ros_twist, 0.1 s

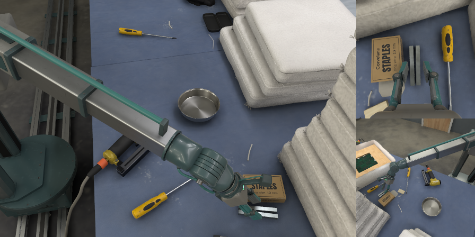R 831 -653 34, 58 -20 -79, -32 -95 0, 36. Camera 548 -975 834, 14 64 -75, 98 -21 0

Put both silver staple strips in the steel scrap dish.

twist: {linear: {x: 0.016, y: -0.003, z: -0.020}, angular: {x: 0.00, y: 0.00, z: 0.00}}
gripper: {position: 0.036}
